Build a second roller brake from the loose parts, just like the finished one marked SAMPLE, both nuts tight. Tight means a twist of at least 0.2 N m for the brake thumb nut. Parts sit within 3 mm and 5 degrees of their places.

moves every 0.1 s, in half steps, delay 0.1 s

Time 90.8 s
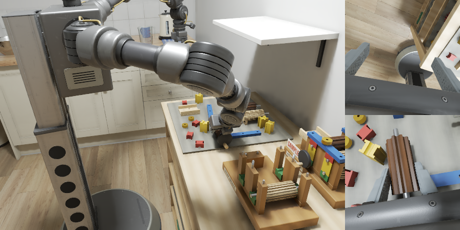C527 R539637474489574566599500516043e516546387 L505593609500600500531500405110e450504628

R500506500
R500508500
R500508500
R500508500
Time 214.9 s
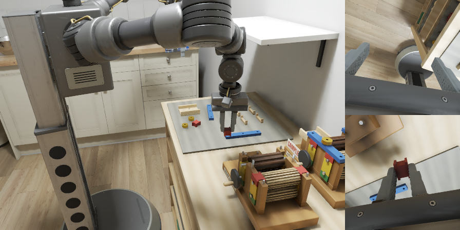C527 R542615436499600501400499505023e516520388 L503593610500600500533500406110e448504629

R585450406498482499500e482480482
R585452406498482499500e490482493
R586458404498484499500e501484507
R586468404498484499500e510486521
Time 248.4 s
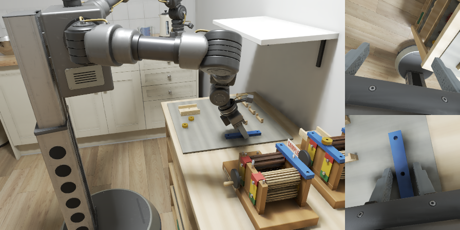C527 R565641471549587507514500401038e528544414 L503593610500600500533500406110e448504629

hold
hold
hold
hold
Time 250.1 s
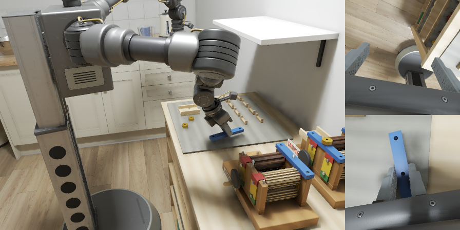C527 R545636464545587522543500410021e523541398 L503593610500600500533500406110e448504629

R487526498
hold
hold
hold
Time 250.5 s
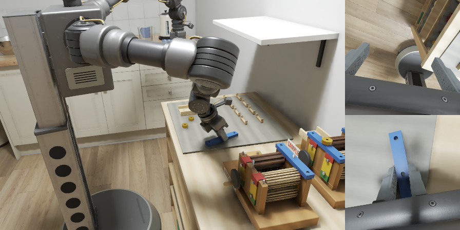C527 R542640464544587524548500412021e521545393 L503593611500600500533500406110e448504629

hold
hold
R502502501
R499504502
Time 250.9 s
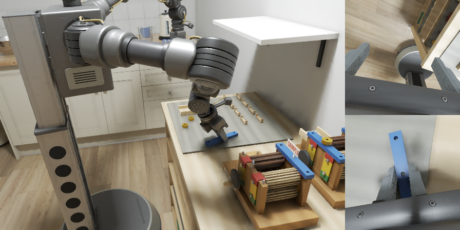C527 R542640464544587524547500412021e521545393 L503593610500600500533500406110e448504629

R499508502
R500508500
R500508500
R500508500
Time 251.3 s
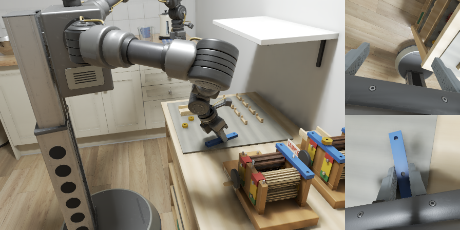C527 R542641464544587524547500412021e521546394 L503593610500600500533500406110e448504629

R500500500
hold
hold
hold
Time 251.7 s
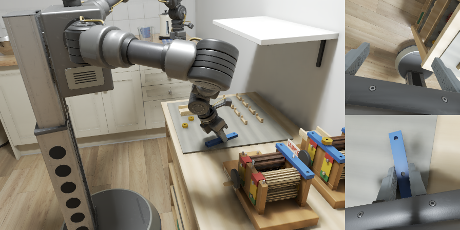C527 R542641464544587524547500412021e521546394 L503593610500600500533500406110e448504629

hold
hold
R500500500500500500516
hold
hold
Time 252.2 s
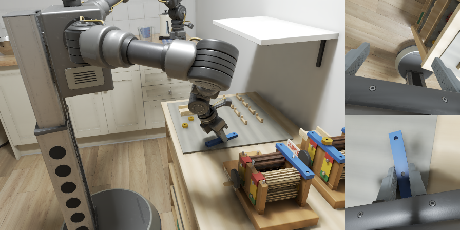C527 R542641464544587524547500412021e521546394 L503593610500600500533500406110e448504629

hold
hold
hold
R500500500492500516500
R498500499483500534500
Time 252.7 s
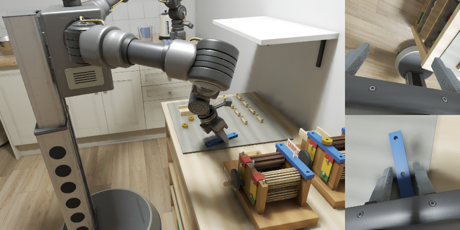C527 R542641464544587523548500412037e521545395 L503593610500600500533500406110e448504629

R496500498475500546500
R495500497471500550500
R495498497471500548500
R496498496477502542500
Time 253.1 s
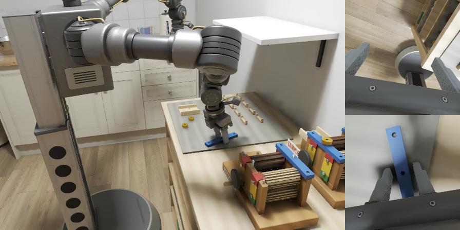C527 R542641464520597511548500412037e526539405 L503593611500600500533500406110e448504629

R496498496487502527500
hold
hold
hold
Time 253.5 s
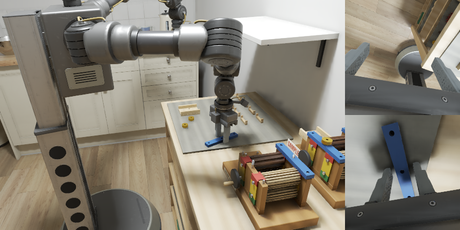C527 R541641463500600500547500412037e528537414 L503593610500600500533500406110e448504629

R499506502
R499510502500498500463
hold
hold
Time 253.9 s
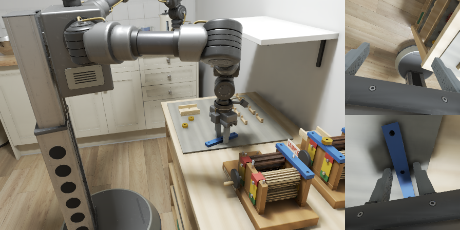C527 R541642463500600500548500412037e529538414 L503593610500600500533500406110e448504629

hold
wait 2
R500500500
R500502500
hold
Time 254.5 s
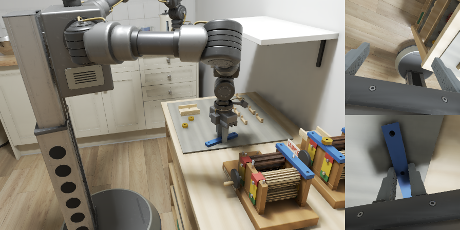C527 R541642463500600500548500412022e529538414 L503593610500600500533500406110e448504629

hold
R499482497e499482497
R497460492500504500500e496468491
R492436467500526500500
R483428436499548502500
R486416412500564500500
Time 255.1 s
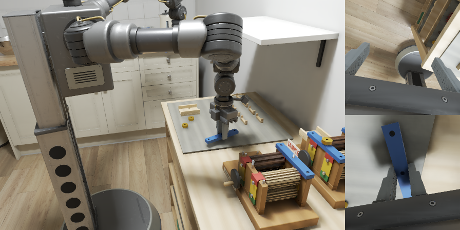C527 R540636461500600500543500410022e528534411 L503594611500600500533500406110e448504629

R489416401500570500500
R498418396500574500500
R505422395499574502500e443466409
R512430394499576502500e441472417
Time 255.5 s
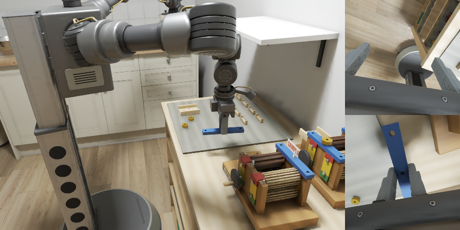C527 R538620442501600501498501400022e518525390 L503593610500600500533500406110e448504629

R519438391499578502500e440480423
R522454388499578502500e446492437
R529464389499580502500e451490446
R531476393498580499500e459496457
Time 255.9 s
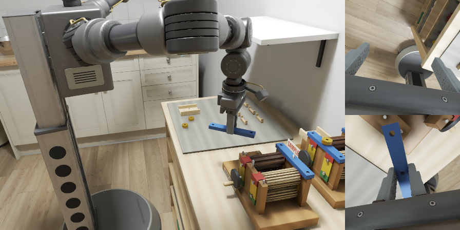C527 R541608422500600501448501414022e507522375 L503593611500600500533500406110e448504629

R532486395498578499500e466504465
R533494398498576499500
R533498402500572500500
R528504422498558499500
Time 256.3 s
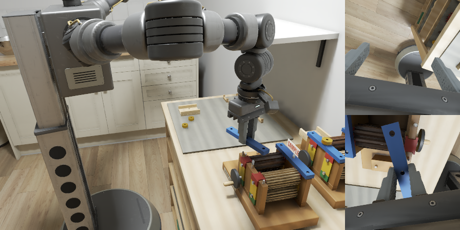C527 R548604401500600501412501453022e499522367 L503593610500600500533500406110e448504629

R519508445498540499500
R511510474497520501500
R504508491
hold
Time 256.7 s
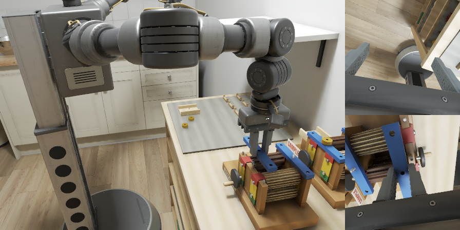C527 R552605389500600501402500482022e498524365 L503593610500600500533500406110e448504629

R500502500
hold
hold
hold
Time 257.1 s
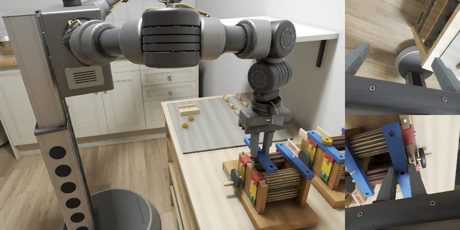C527 R552606389500600500402500482022e498524366 L503593610500600500533500406110e448504629

R497500501
R495500497
R492500494
R490500493
